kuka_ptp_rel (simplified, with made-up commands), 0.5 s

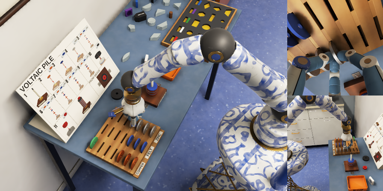R joints -32 46 4 92 -4 43 80, 482 290 48, 0 -1 -100, 74 -67 1, 4, tips 0 -10 146, 12 6 146, -6 2 147. Torso joints 570. Base. Camera -32 725 1171, 42 -40 -82, -69 -72 0

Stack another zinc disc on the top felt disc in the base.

PTP_REL {A1 0.22, A2 -6.16, A3 -0.03, A4 5.53, A5 -0.35, A6 -4.21, A7 -0.70}
GRIP(0.5)
SET_thumb({thumb_x 0.0, thumb_y 7.8, thumb_z -4.8})
SET_index({index_x -9.1, index_y -4.6, index_z -7.0})
SET_middle({middle_x 8.4, middle_y -4.9, middle_z -7.3})
